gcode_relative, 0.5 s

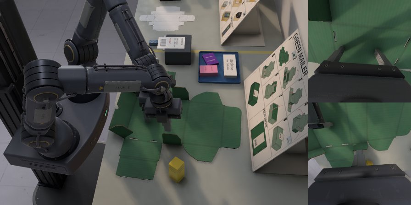R 480 -106 101, 10 0 -99, 99 4 10, 0. L 382 33 15, 0 0 -100, 3 -100 0, 98. Base. Camera 656 -811 1039, -19 64 -74, 97 22 -6

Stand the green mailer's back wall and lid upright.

T1 G91 G1 X17.4 Y1.9 Z-21.9 A0.1 B-4.4 C0.0 S0.3
T2 G91 G1 X0.0 Y0.0 Z0.0 A0.0 B0.0 C0.0 S97.7
